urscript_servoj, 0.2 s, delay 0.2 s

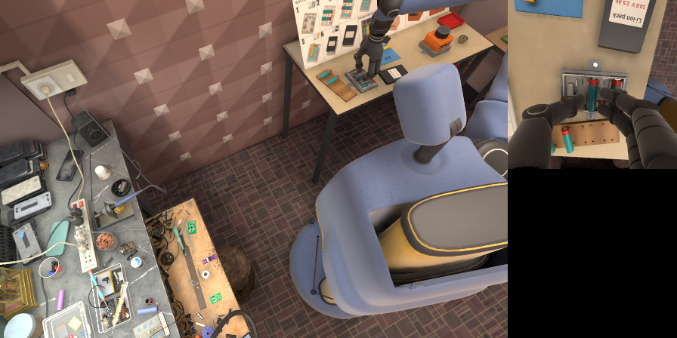R joints 129 34 -124 118 -66 22 -27, 670 -170 850, 0 1 -100, -96 -28 0, 20, tips 0 -23 176, 15 20 178, -15 20 178. Torso joints 458. Base. Camera -238 426 1849, 47 -3 -88, -17 -98 -6
servoj([2.2483, 0.5990, -2.1681, 2.0680, -1.1447, 0.3910, -0.4637])
rq_move(221)
set_thumb([0.000, -0.023, 0.176])
set_index([0.015, 0.020, 0.178])
set_middle([-0.015, 0.020, 0.178])
set_torso([0.458])
set_base([0.000, 0.000, 0.0000])

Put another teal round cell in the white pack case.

servoj([2.2380, 0.4806, -2.1185, 2.0152, -1.1278, 0.4280, -0.4830])
rq_move(210)
set_thumb([0.000, -0.026, 0.176])
set_index([0.015, 0.023, 0.178])
set_middle([-0.015, 0.023, 0.178])
set_base([0.000, 0.000, -0.0002])
